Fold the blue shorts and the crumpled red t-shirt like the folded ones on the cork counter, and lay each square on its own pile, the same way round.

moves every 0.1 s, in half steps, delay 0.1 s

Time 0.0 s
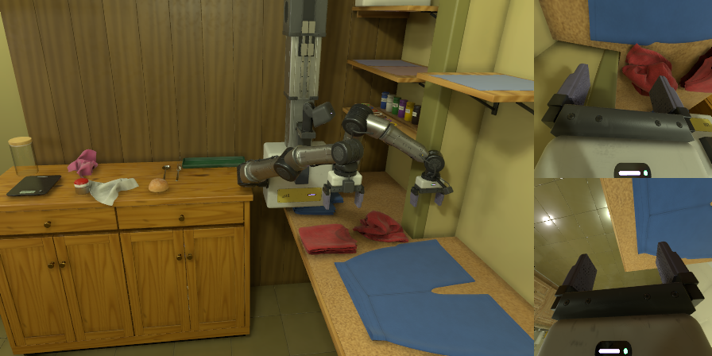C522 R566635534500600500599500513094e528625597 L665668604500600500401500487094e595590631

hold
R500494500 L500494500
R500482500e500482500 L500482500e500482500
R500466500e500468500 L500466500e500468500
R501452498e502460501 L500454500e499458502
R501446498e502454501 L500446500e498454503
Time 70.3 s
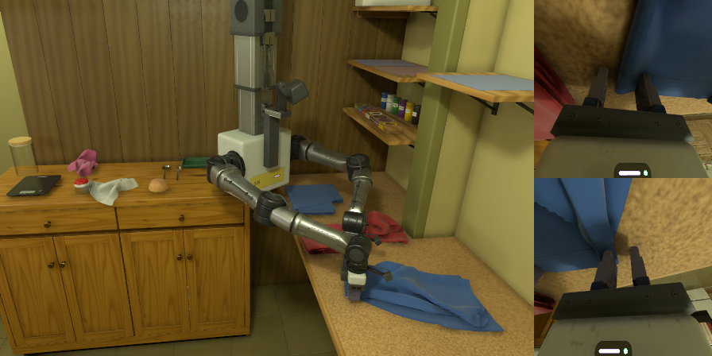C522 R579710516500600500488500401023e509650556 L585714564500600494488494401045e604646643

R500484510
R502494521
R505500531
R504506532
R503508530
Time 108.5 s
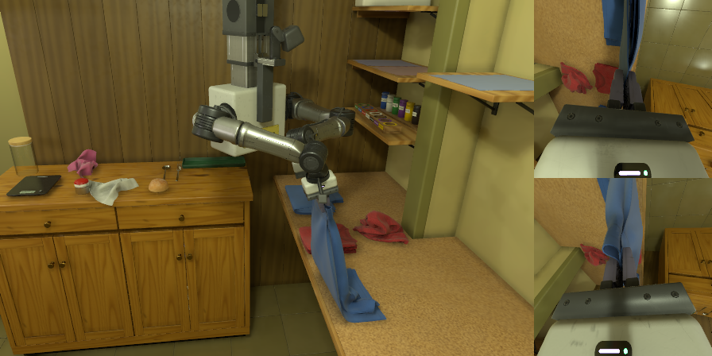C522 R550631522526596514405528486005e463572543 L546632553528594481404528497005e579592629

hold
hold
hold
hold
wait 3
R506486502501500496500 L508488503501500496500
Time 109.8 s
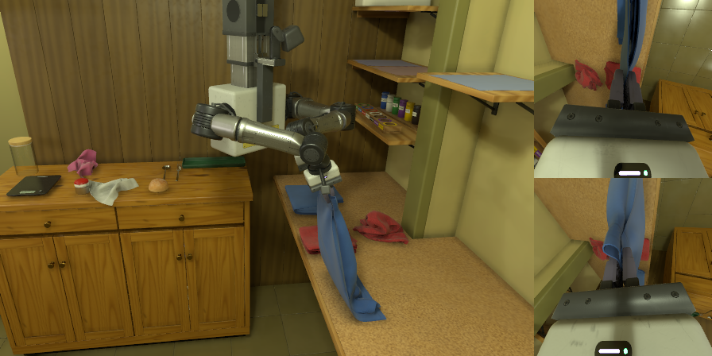C522 R554623524535593515408537486005e461570543 L550623555538591482408538497005e579586630

R526450511502500487500 L526452511502500487500e506460509
R526454511502500487500 L526452511502500487500e506456512
R528458513502500487500 L528458513502500487500e507452515
R529464514502500487500 L529466514503500485500e506452516
R534468515503500482500 L532470513503500482500e506458516
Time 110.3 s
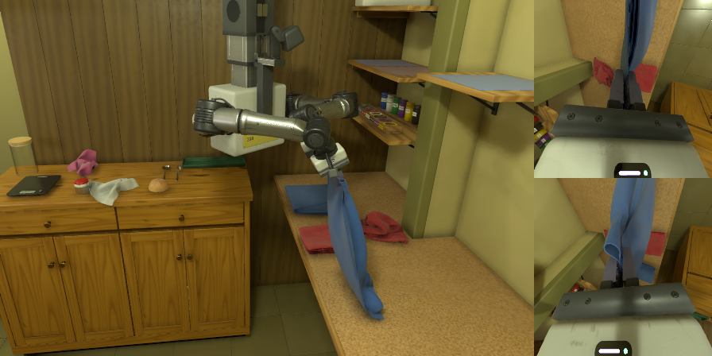C522 R561611527546587517413548487005e462567544 L558611558548586483413549498005e581576633

R538472515504500478500 L537472514502500480500e504458515
R542474518502500477500 L543474516502500480500e506454519
R546476518502500477500 L546476518502498480500e508460520
R549476518504500478500 L548478519504498478500
R549478518504500478500 L550478519504500478500
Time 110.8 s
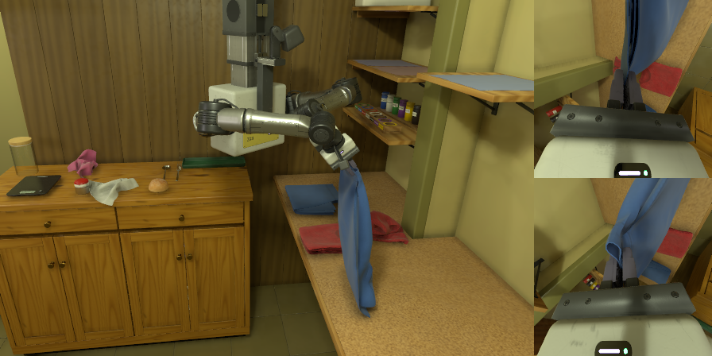C522 R573604532561577519424564488005e465568544 L568604563563576486423564499005e583564638

R549478518502500477500 L550478519502500477500e509468521
R548480519502500477500 L546480518502500477500e501458523
R543480516502500477500 L543482516504500478500e500464520
R538482512504500478500 L538484512502500480500
R532486511504500478500 L532486511504500478500
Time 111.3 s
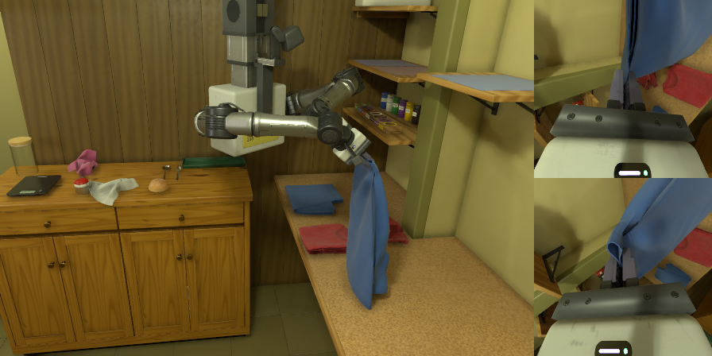C522 R585598536575562520438578490005e470571544 L581598568578562488438578501005e585556643

R523490509502502480500 L523488509502500480500
R511494505501500486500 L511492505502500487500
L503498502
R500498500501500498500
L501500498498500499500
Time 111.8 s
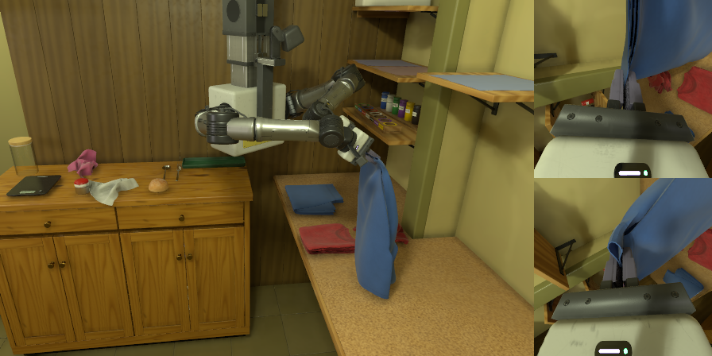C522 R589596538582553521448585491005e471575544 L585597570584553489447585503005e585554644

hold
hold
hold
hold
hold
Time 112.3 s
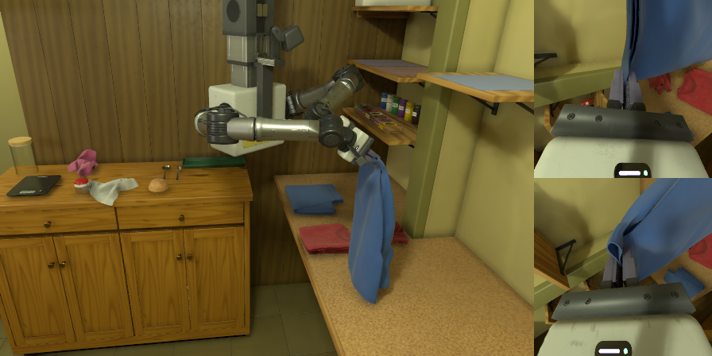C522 R589596538582553521448585492005e471575544 L585597569584552488447585502005e585554644

R500498497 L498500499
R496498495 L496500495 B499500502
R491500491498502499500 L493500493500502500500 B499500505
R485500490500504500500 L487500491500504500500 B500500507
R481498486501504498500 L485498487501504498500 B501500509
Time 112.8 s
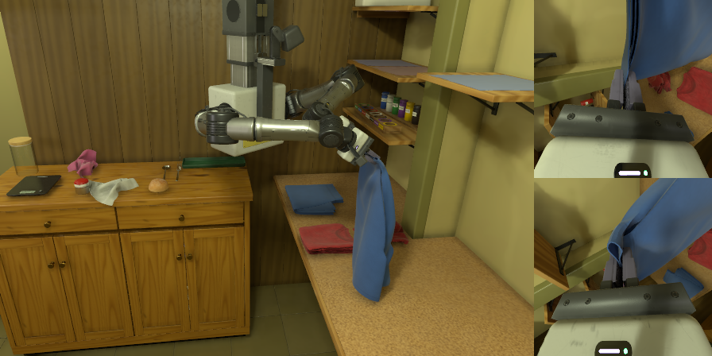C522 R589597538582553521448585491005e471575544 L585597570584553488447585502005e585554645

R476498483500504497500 L483498483501504498500 B500500512
R472500480498506499500 L480500480500506500500 B500500514
R468500479500506500500 L475502480500508500500 B500500516
R465496473500508500500 L471498475498508499500 B500500517
R461498472500508500500 L469498475498508499500 B500500519
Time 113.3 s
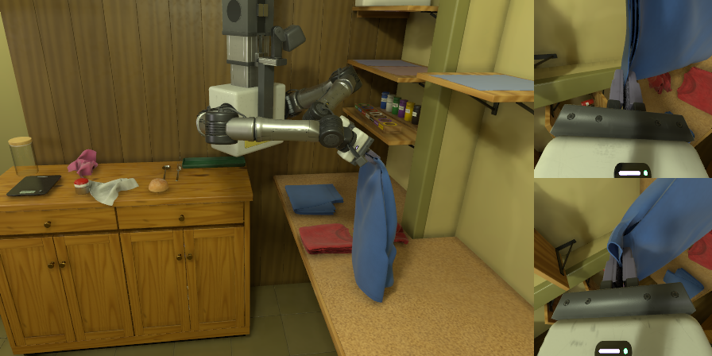C522 R589596538582553521448585491005e470574541 L585597569584553488447585503005e583555646

R458500470501508498500 L467500471500508500500e471500482 B500500521
R457500471501508498500 L467500471500508500500 B500500522
R456498469500508500500 L465498470501510498500 B500500522
R455498467500508500500 L463500469501510498500 B500500523
R453500466500510500500 L463500469500510500500 B500500523
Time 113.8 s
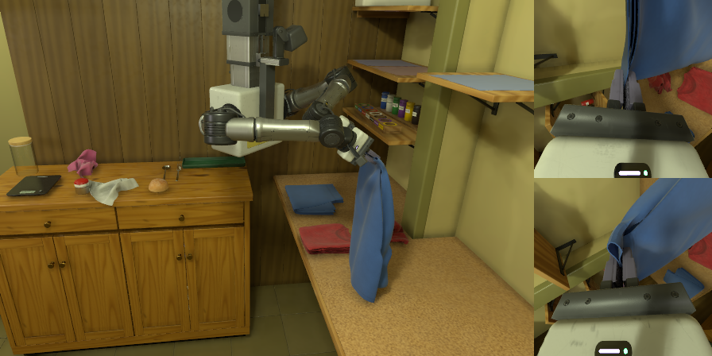C522 R589596538582553521448585492005e470574538 L585597569584552488447585503005e578556648

R452498468498510499500e449494495 L463500469498508499500 B500500523
R455498467500510497500e451492497 L463498469498508499500 B500500523
R455500467501508498500 L463498469500510500500 B500500523
R455498470500508500500 L467500471500510500500 B500500522
R458498470500508500500 L468500472500508500500 B500500521
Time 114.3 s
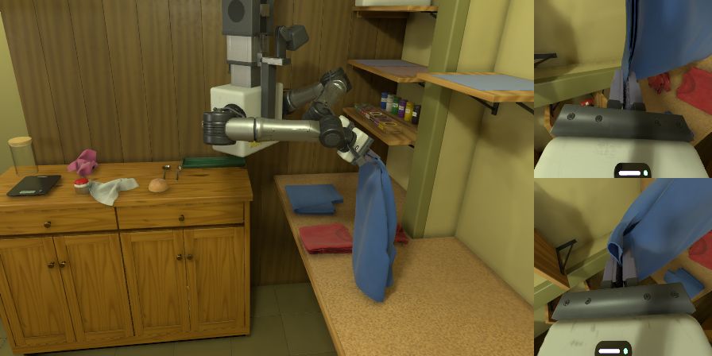C522 R589597538582553521448585492005e470573535 L585597569584553488447585503005e574558650

R461498472500508500500 L468500472501508498500 B500500520
R464500474500508500500 L471500475500508497500 B500500519
R468500477500506497500 L475500477498506499500e478500486 B500500517
R472498480500506497500 L478498479500506500500e479500488 B500500515
R476498483500506500500 L480498483500506500500e483500490 B500500512
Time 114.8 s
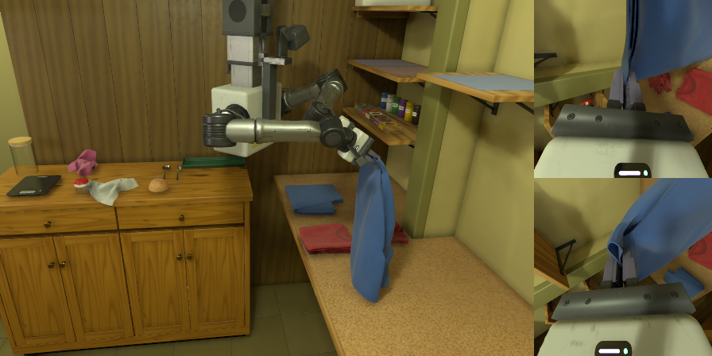C522 R589597538582553521448585491005e470574533 L585597569584552488447585502005e570559652

R479498485500504500500 L485500487 B500500510
R484498488 L488500489500502500500 B500500508
R489498492501502498500 L491498491501502498500 B500500506
R494498495 L495498497 B500500504
hold
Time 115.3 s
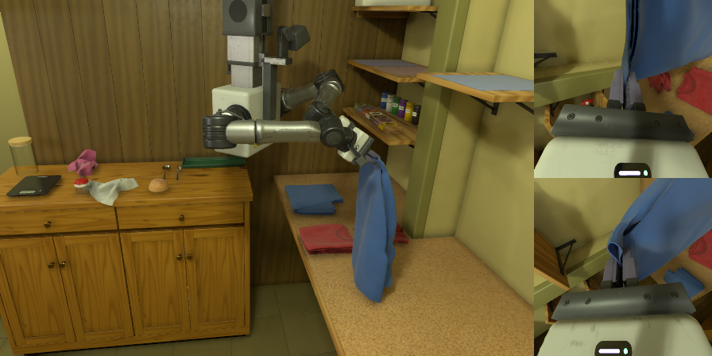C522 R589596538582553521448585492005e470575532 L585597569584552489447585502005e568560653

hold
hold
R500500500
hold
hold
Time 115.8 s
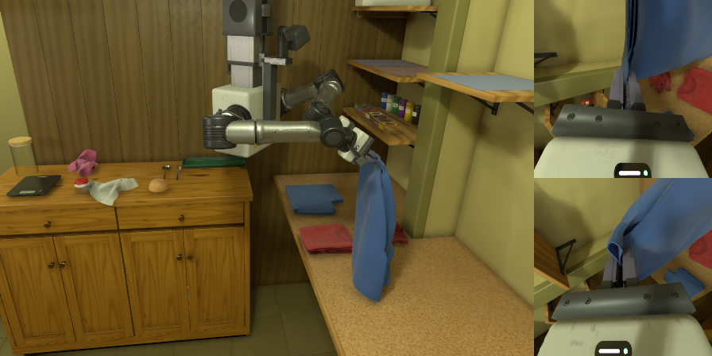C522 R589596538582553522448585492005e470575532 L585597570584552489448585502005e567560653

hold
hold
hold
hold
hold
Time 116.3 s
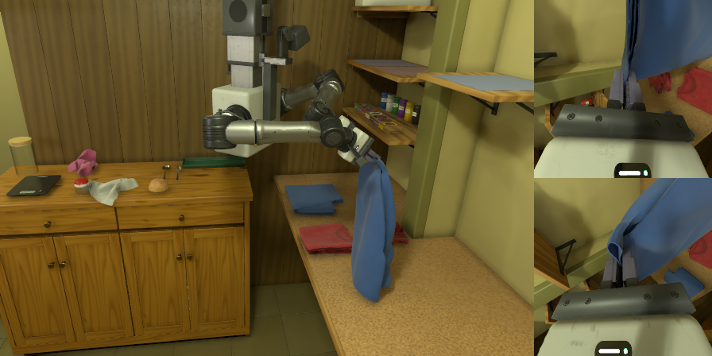C522 R589597538582553522448585492005e470575532 L585597570584552489448585502005e567560653

hold
hold
hold
hold
hold
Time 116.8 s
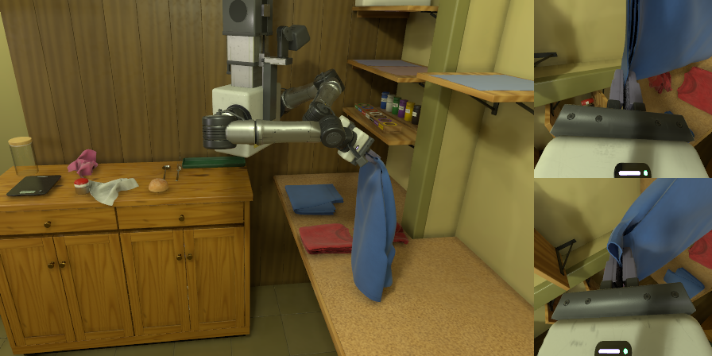C522 R589597538582553522448585492005e470575532 L585597570584552489448585502005e567560653

hold
hold
hold
hold
hold
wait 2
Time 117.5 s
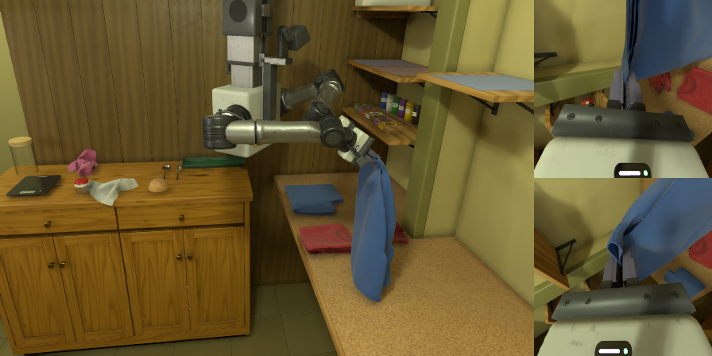C522 R589597538582553522448585492005e470575532 L585597570584552489448585502005e567560653

hold
hold
hold
hold
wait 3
R516498502500500497500 L516500502500500497500
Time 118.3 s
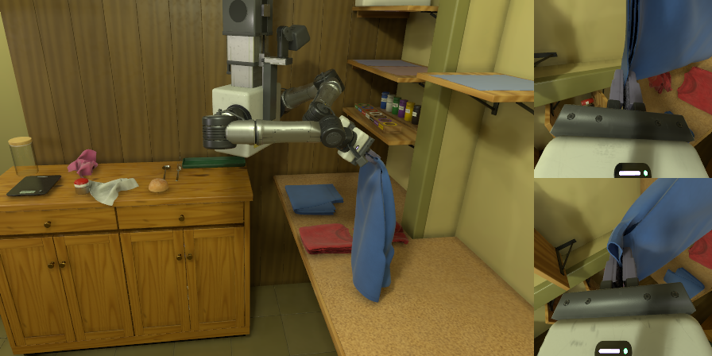C522 R589597538582553522448585492005e470575532 L585597570584552489448585502005e567560653

R534498505501500496500 L534500505501500496500
R547498507502500494500 L548498505502500494500
R553498506500500493500 L553498506500500493500
R560498506 L560500506
R566500508501500496500 L566500508501500496500
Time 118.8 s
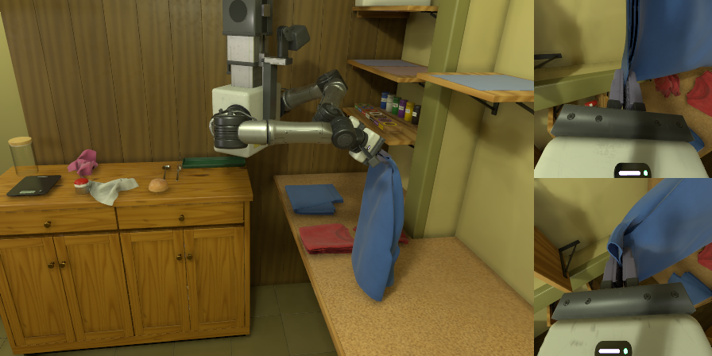C522 R600596540584550522451587492005e478575533 L596597571587549489451587503005e571561655

R570498509500502493500 L572498510502500494500
R573498508500502493500 L573498508500502493500e521502515
R576498508500500493500 L576498508
R577498509500500493500 L577498509499500494500
R577498509500500493500 L579500510500500493500
